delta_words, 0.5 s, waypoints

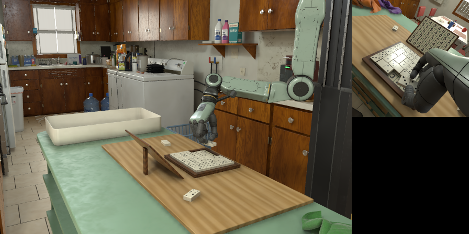R 129 382 1216, 17 97 -14, -69 2 -72, 11, tips 23 35 129, 24 75 131, 8 54 75, -13 52 68. Camera 446, 0 22 98, 100 0 0

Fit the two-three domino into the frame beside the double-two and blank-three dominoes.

R right 16 down 9 near 30 cw 15 close 11t500503498i500495498m500499501r500500500
